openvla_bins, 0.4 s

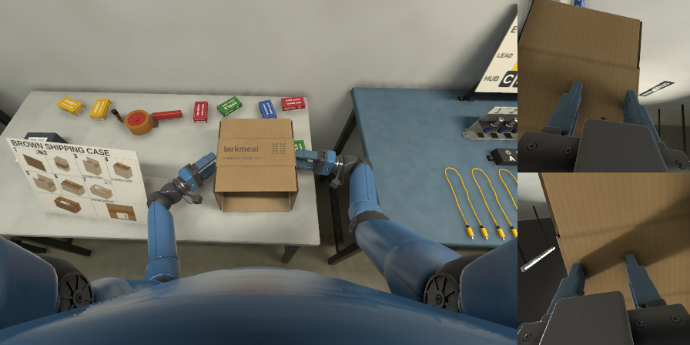R 138 -49 850, -99 -15 8, 0 48 88, 55. L -161 -39 845, 72 -61 34, 0 -48 -87, 55. Base. Head 0 61. Camera 1639, 0 -48 -88

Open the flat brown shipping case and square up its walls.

129 110 103 85 128 128 149 129 109 102 83 128 127 150 128 128 128 128 128
